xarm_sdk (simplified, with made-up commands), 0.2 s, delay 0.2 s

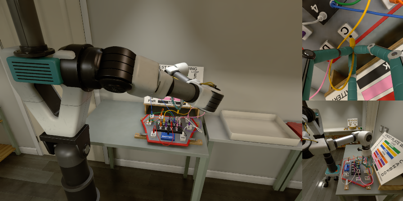R 609 -421 973, 15 -5 -99, 95 30 13, 2, tips 0 -6 200, 7 5 201, -7 3 200. Base. Camera -415 -365 1549, 88 12 -46, 14 -99 2
arm.set_servo_cartesian([608.8, -420.6, 972.8, 172.6, 5.2, 106.9])
arm.set_gripper_position(11)
arm.move_thumb(0.0, -6.4, 199.9)
arm.move_index(7.3, 4.6, 200.6)
arm.move_middle(-6.6, 3.4, 199.6)
base.move(0.0, 0.0, 0.0)

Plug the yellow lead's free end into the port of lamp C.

arm.set_servo_cartesian([608.5, -419.8, 961.4, 171.9, 5.6, 106.8])
arm.set_gripper_position(0)
arm.move_thumb(0.0, -3.7, 198.8)
arm.move_index(2.5, 0.4, 198.4)
arm.move_middle(-5.7, 3.3, 199.3)
base.move(-0.1, 0.1, 0.0)
